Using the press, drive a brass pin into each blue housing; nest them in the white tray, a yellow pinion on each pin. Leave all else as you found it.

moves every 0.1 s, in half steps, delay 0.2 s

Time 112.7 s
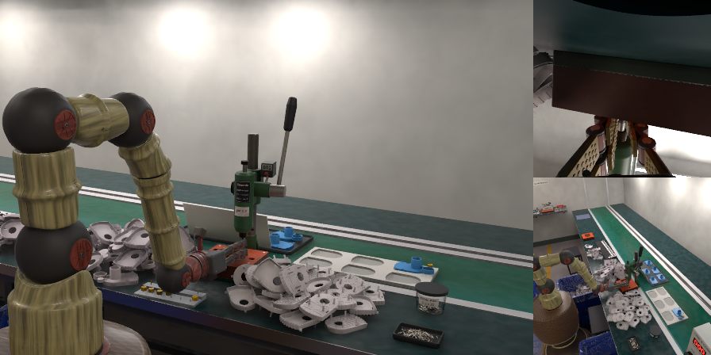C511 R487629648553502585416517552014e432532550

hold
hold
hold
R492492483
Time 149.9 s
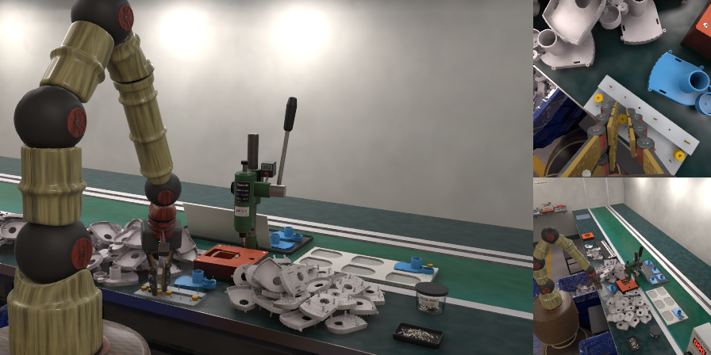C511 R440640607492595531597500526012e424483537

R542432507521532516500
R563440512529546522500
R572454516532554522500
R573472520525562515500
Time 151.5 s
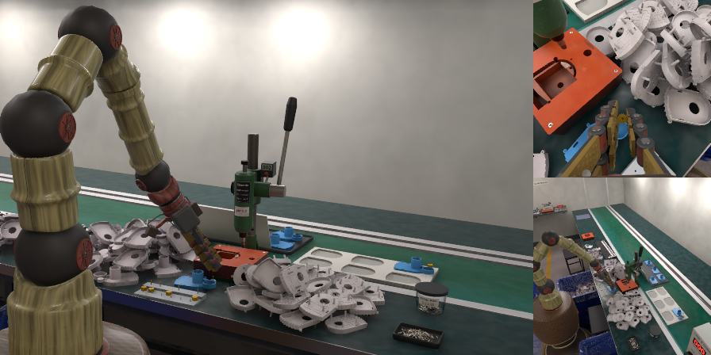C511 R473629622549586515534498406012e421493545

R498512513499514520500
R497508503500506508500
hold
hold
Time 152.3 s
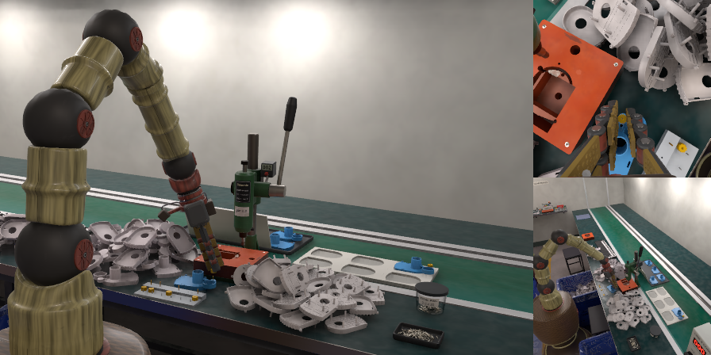C511 R472632626532595506518500402012e426493551

R501498499
hold
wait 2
R499502496
R497508494
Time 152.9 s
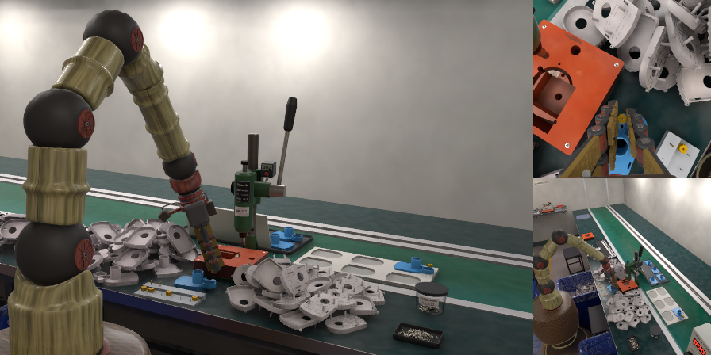C511 R472632627532595506518500402012e426493551

R497510494
R499508496
R500506497
R501504499
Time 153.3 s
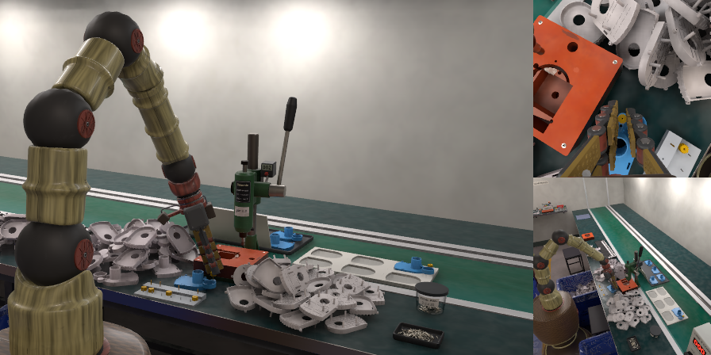C511 R472634626532595506518500402012e426494552

hold
R500498497
hold
hold
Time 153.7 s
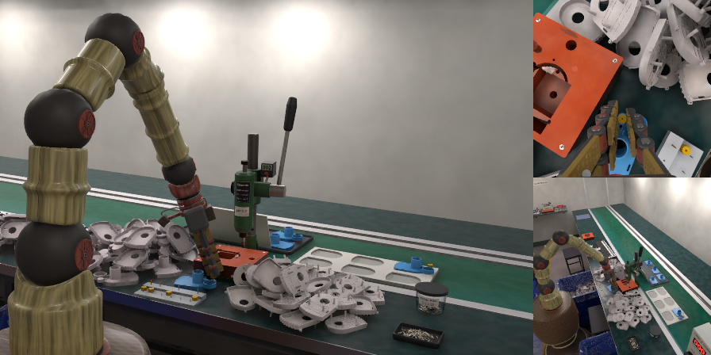C511 R472635626532595506518500402012e426495553

hold
R501504499
R500508497500500500510
R500508497500500500506
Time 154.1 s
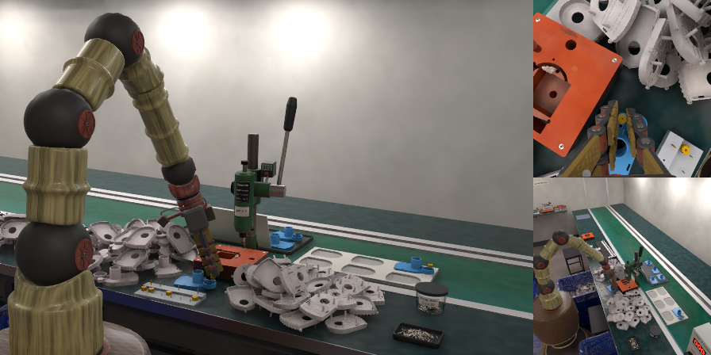C511 R472635626532595506518500402012e426495553

hold
hold
hold
hold
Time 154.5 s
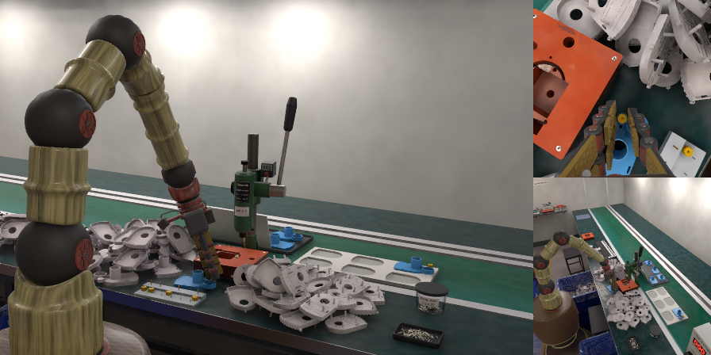C511 R472637626532595506518500402022e427495554

hold
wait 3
R501480499
R500464497500498500527
R490456493506484497500
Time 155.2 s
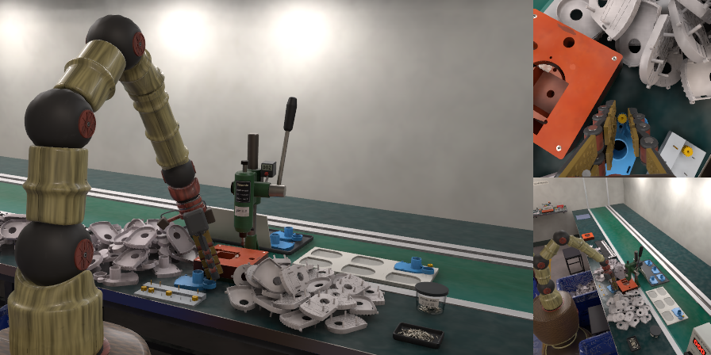C511 R472637626532595506518500402018e426495553

R479466484510466493500
R471474478515448489500
R466480475516438485500
R464484476518438481500
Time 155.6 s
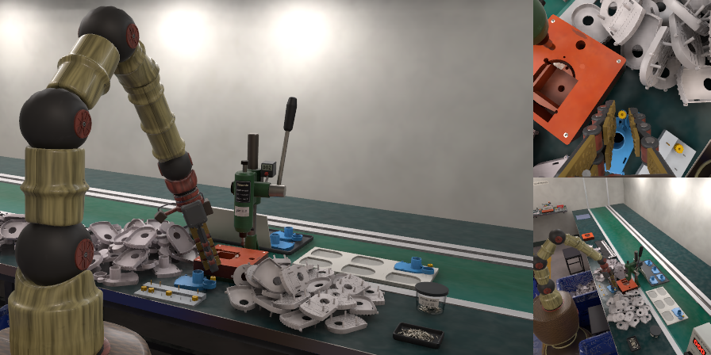C511 R468629624534592519538505408030e423490542

R463486477518440478500
R465488480515448478500
R472488482512456478500e479524427
R478490485511464482500
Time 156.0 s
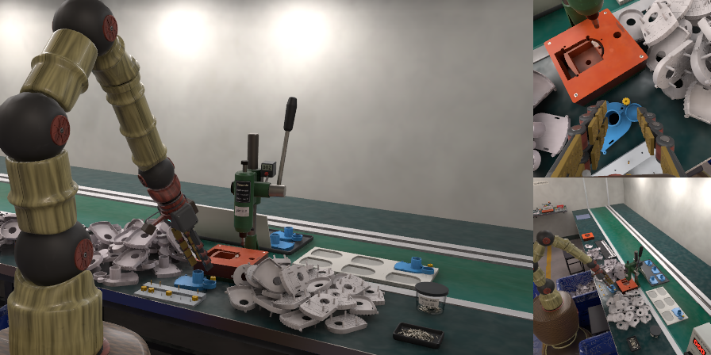C511 R462627620534585541570506429045e416492522

R482494489506470486500
R489492491506480489500
R495494494503490494500
hold
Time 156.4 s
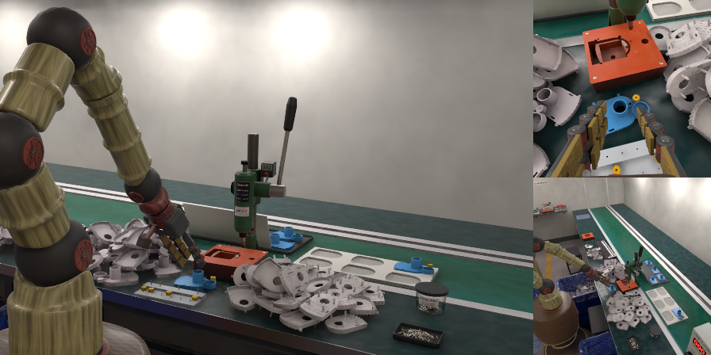C511 R457626618533578554585501447045e412498510

R503496500
hold
hold
hold
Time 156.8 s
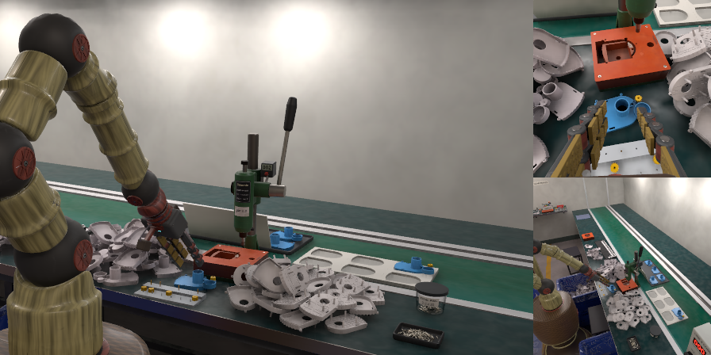C511 R457626617533577555586500449045e412498509

hold
R500494497
hold
hold
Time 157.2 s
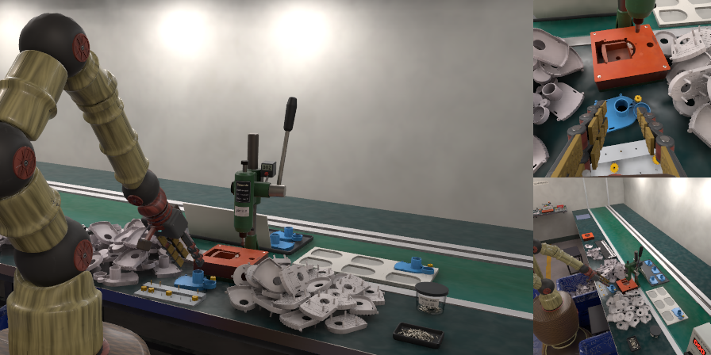C511 R457625617533577555586500449045e412498509

hold
R505514506
R511530517
R516542526
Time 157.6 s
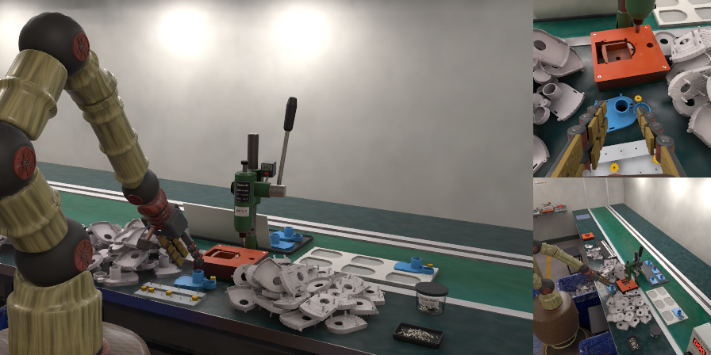C511 R457626618533577555586500449045e412499510

R517540528
R515534522
R511524515
R505510506
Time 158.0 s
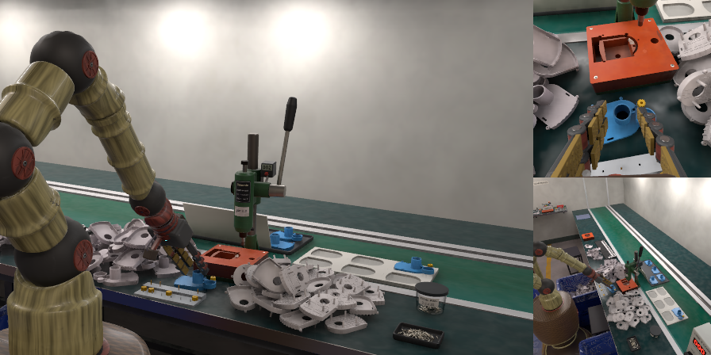C511 R460635624533577555586500449045e415507516

R503500500
hold
R501496499500500500472
hold
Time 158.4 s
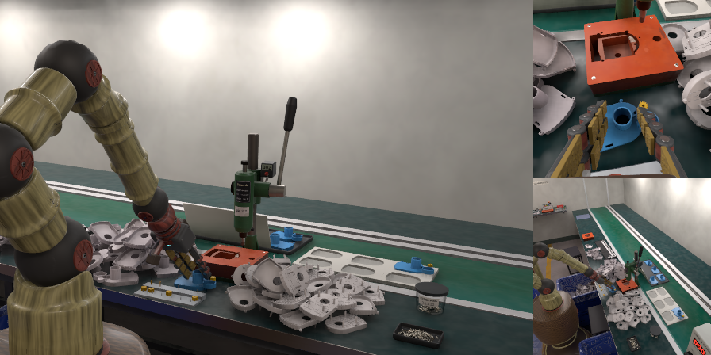C511 R461636624533577555586500449045e415509517

R500498497
hold
hold
hold
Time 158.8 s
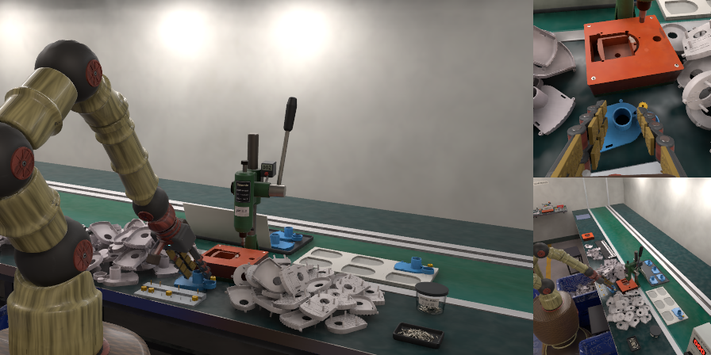C511 R461636624533577555586500449042e415509517

hold
hold
hold
hold
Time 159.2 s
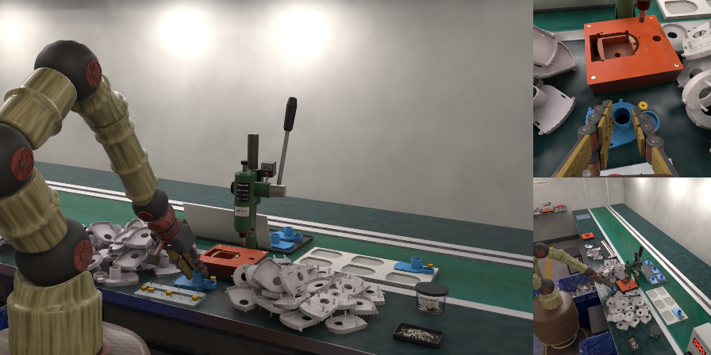C511 R461636624533577555586500449028e415509517

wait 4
R501498501
hold
hold
hold
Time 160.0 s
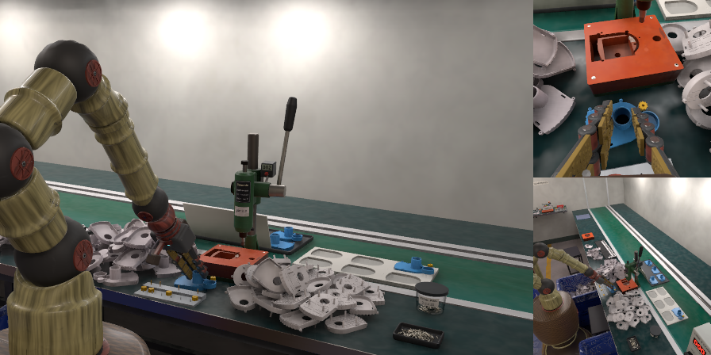C511 R461636625533577555586500449027e415509518

R500476497
R504450496501500499500
R517418495507506490500
R532400490514516479500
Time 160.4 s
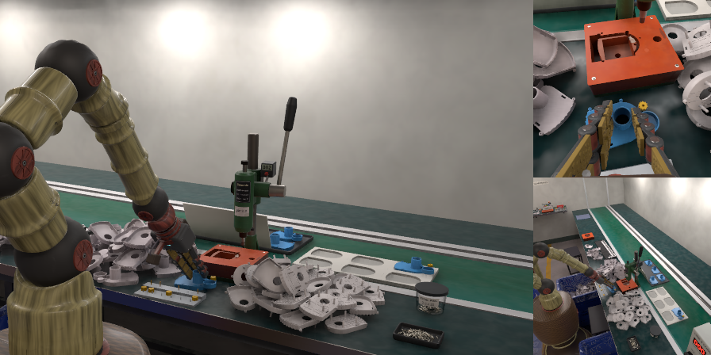C511 R461634625533577555586500449027e415505516

R549392485522526468500
R566396483526534460500e484526447
R581408488523536460500
R589416499517536465500
